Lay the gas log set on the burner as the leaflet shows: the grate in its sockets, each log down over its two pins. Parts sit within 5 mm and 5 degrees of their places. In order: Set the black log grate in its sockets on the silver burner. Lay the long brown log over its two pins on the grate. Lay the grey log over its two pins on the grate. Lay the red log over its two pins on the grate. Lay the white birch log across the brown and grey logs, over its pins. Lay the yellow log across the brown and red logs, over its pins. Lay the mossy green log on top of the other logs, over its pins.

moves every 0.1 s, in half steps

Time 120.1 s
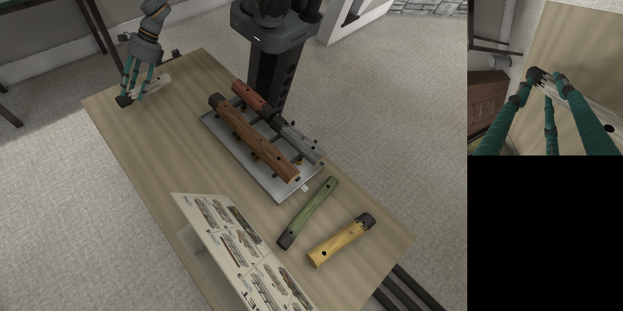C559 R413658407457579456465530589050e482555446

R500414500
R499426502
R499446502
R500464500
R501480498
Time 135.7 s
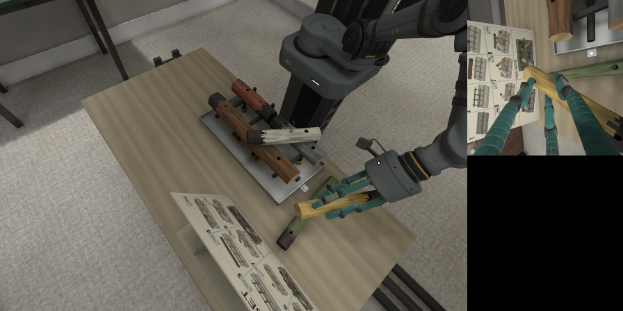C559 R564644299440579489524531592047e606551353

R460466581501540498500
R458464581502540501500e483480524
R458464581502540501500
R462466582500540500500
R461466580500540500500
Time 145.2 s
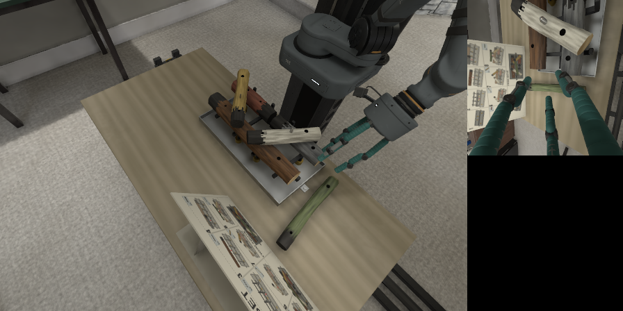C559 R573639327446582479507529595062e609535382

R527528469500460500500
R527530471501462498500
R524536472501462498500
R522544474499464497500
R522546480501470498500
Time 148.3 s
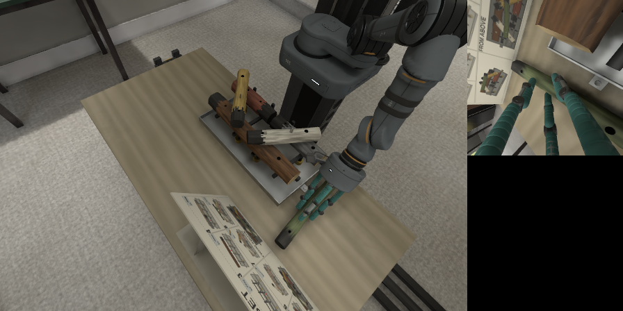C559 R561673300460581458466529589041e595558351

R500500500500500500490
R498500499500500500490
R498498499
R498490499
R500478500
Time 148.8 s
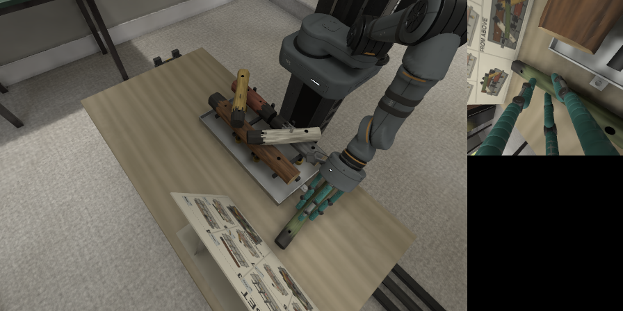C559 R561672300460581458466529589040e595557352

R502460501
R502446501
R500442500
R498444499
R498456499
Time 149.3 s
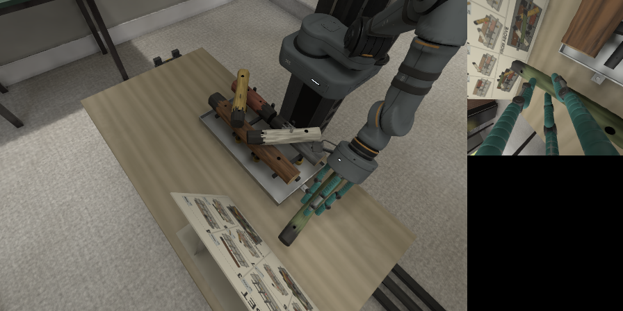C559 R561658300460582458466529589040e595547359

R500470500
R502486501
hold
R500498500
hold
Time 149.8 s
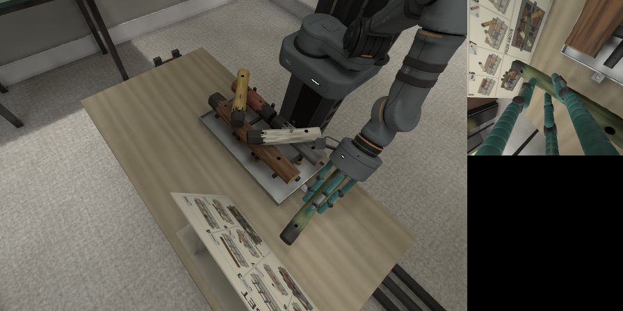C559 R561655300460581458466529589040e596545361

hold
R500484500
R500468500
R499454504
R496446507500504500500
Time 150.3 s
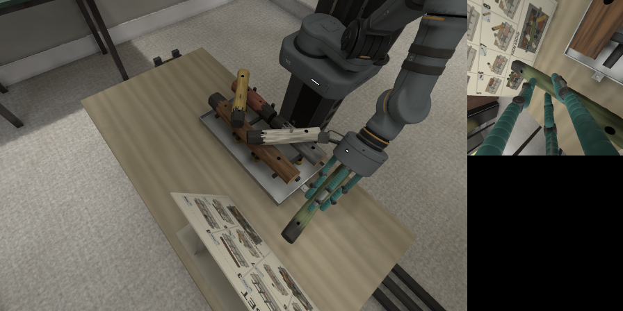C559 R561650301460582458466529589040e595541365

R490454518500510500500
R483470530500518500500
R476476545500526500500
R471476554500534500500
R467474561500536500500
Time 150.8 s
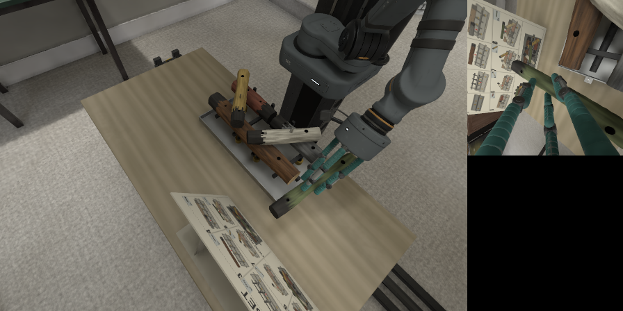C559 R556640310453582467484529594040e595536373

R466474564500538500500
R466474564500538500500
R466474564502538501500
R466474564502538501500
R466474564500540500500
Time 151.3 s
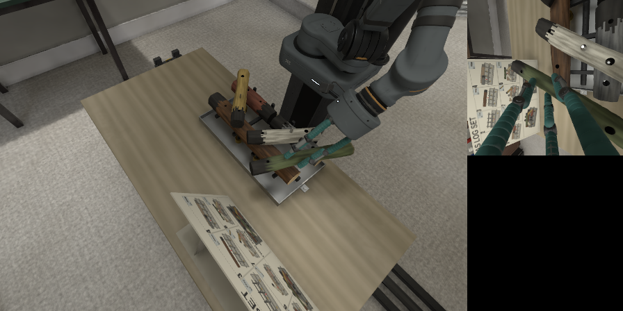C559 R547633329444582487521529593040e594533380

R466474564500540500500
R466474563502538501500
R468474563501538503500
R468474563499538502500
R468476563500538500500
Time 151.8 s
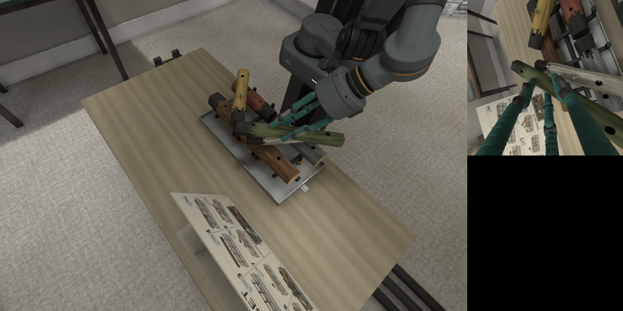C559 R538626346443582507552529580040e591531386

R466478563500538500500e492498510
R468486565502538501500
R470492564501538503500
R470498564499538502500
R468498563500538500500
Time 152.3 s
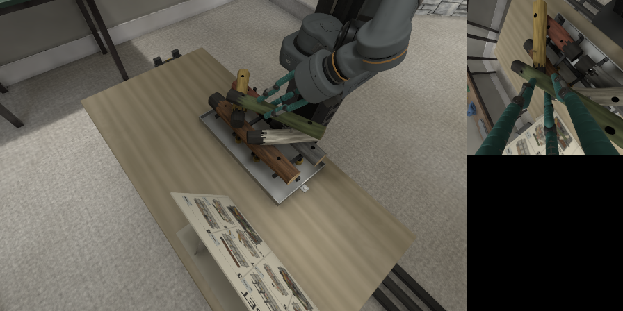C559 R530624364449582527577529557040e588530388

R473498556500534500500
R478500547500528500500
R483506537502520501500
R490510524502514501500
R496508511
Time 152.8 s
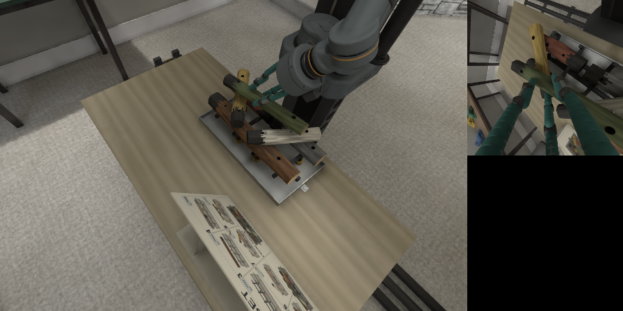C559 R525626374456582537587529540040e582531387

hold
hold
hold
hold
R503500499
R505502497498500499500
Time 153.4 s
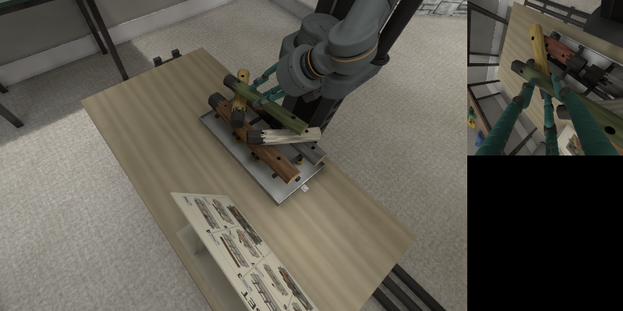C559 R525626374456582537587529540040e582531387

R508504494
R510506495499500497500
R510506495
R508506496
R504508499
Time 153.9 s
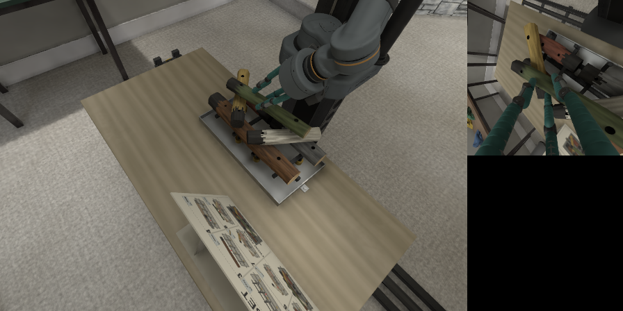C559 R527628373457582537587528539040e582531386

R502510501
R500510500
R500510500
R500510500
R500510500
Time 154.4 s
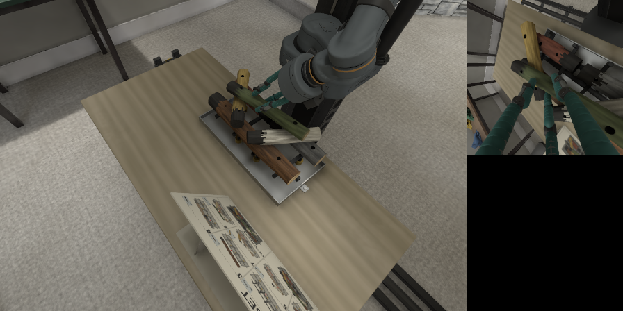C559 R527631373457582537588528539040e581531384

R500510500
R502510501
R502508501
hold
hold
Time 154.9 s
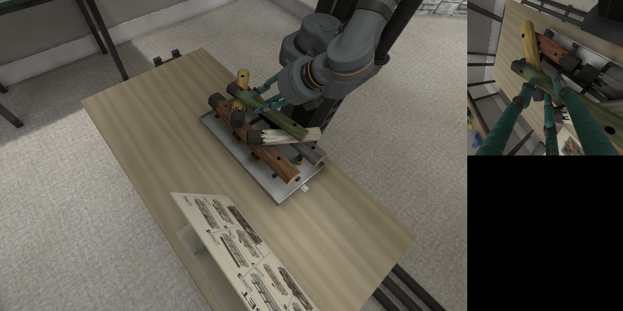C559 R527633373457582537587529539040e581532383

R500500500
hold
hold
hold
R500498500
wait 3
R500500500500500500521
hold
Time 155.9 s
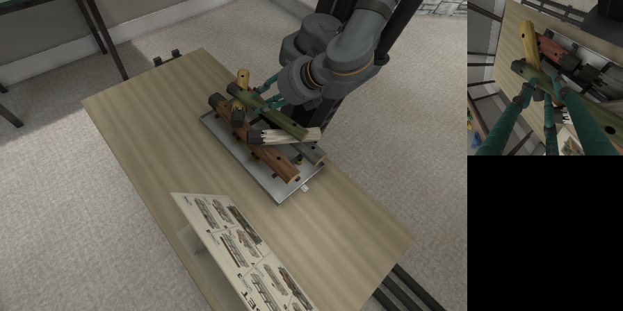C559 R527633373457582537587528539042e581532383

hold
hold
hold
hold
hold
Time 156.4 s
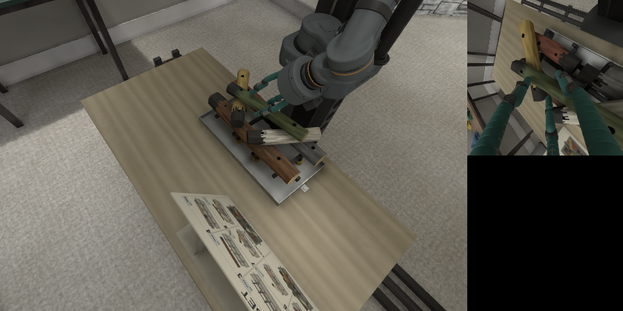C559 R527633373457582537588528539062e581532383

R503492497
R506482494
R515462488
R521444482
R533432471
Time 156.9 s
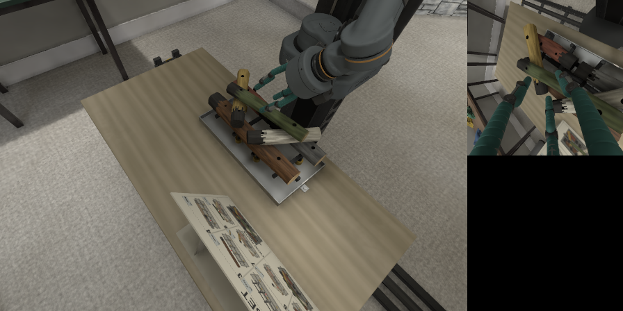C559 R530625370457583536587528539062e584531386

R544428462
R548434459
R544444462
R536462470
R524476479
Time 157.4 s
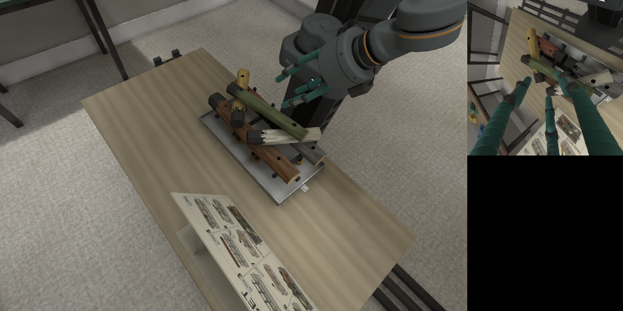C559 R542608360457583536587528539062e589530388

R513488487
hold
hold
hold
hold
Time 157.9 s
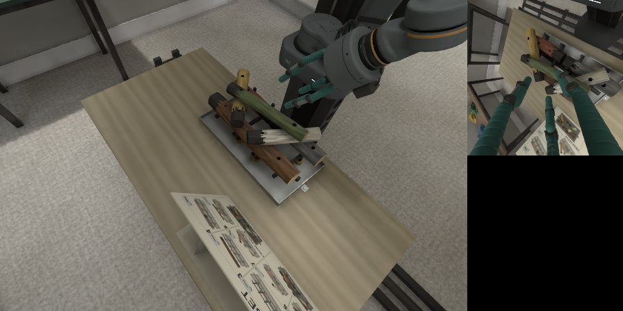C559 R543608359457583537588528539062e589530387

hold
hold
hold
hold
hold
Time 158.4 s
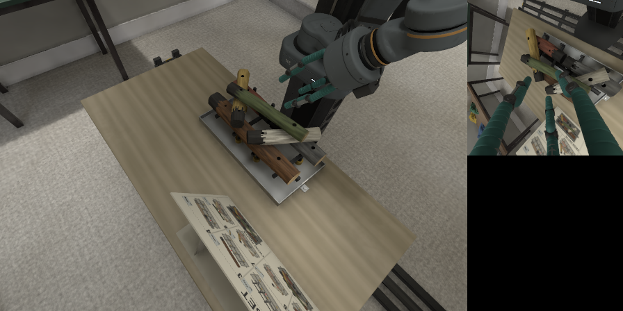C559 R543608359457583537588528539062e589530387

done
